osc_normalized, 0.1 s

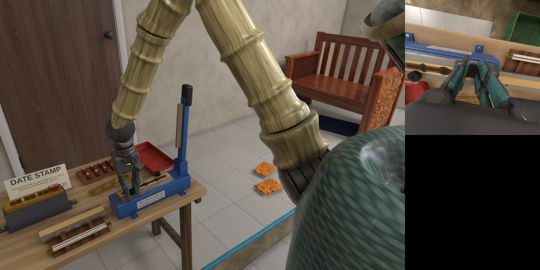R 520 -532 94, -2 -1 -100, 94 34 -2, 20. Base. Camera 415 259 695, -16 -87 -46, -98 18 0

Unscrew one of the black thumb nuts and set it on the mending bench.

[0.000, 0.000, 0.000, 0.000, -0.001, 0.330, 0.80, 0.000, 0.000, 0.000]
